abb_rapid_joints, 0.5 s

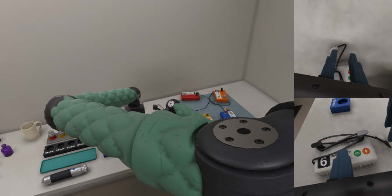R joints 31 -8 -25 64 62 -80 102, 804 230 43, -16 82 -54, 98 19 0, 0. L joints 77 38 -104 77 80 -62 -140, 895 276 59, 9 -1 -100, -6 -100 0, 25. Torso joints 847. Camera -66 406 845, 82 -18 -54, -26 -96 -8
T_ROB_R: MoveAbsJ [31.2,-7.6,-24.5,63.7,61.8,-80.3,101.7], vmax, fine, tool0;
T_ROB_R: g_MoveTo 0.0;
T_ROB_L: MoveAbsJ [76.6,38.0,-104.2,76.8,80.3,-61.8,-140.3], vmax, fine, tool0;
T_ROB_L: g_MoveTo 24.7;
Set_torso [847.3];

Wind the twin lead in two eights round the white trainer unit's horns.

T_ROB_R: MoveAbsJ [31.2,-7.5,-24.9,63.1,61.1,-80.2,101.8], vmax, fine, tool0;
T_ROB_L: MoveAbsJ [75.0,37.6,-105.9,76.1,78.9,-58.1,-139.3], vmax, fine, tool0;
Set_torso [846.4];
